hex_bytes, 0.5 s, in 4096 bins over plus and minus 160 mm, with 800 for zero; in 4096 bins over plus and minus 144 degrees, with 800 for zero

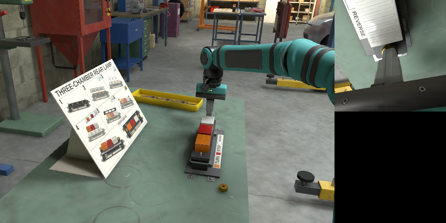R 177 463 1078, 0 100 0, -97 0 23, 0. Camera 546, 1 39 92, 100 -3 0

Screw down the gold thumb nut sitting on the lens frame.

801801800800801B55FF0
